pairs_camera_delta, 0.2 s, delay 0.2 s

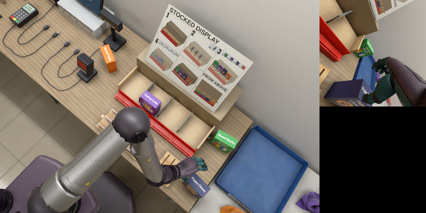R 148 287 1136, 44 55 71, 71 -70 10, 74, tips 15 2 124, 21 91 125, 4 91 126, -12 91 122, -27 93 108. Base. Camera 1322, 7 -35 -94

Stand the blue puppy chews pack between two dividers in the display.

position x=+27 y=+50 z=-3 rotation rx=-12.3 ry=+5.1 rz=+0.3 grip=+1 index index_x=+0 index_y=+0 index_z=+0 middle middle_x=+0 middle_y=+0 middle_z=+0 ring ring_x=+0 ring_y=+0 ring_z=+0 little little_x=+0 little_y=+0 little_z=+0 | base forward=+0 left=+0 turn_left=+0.0
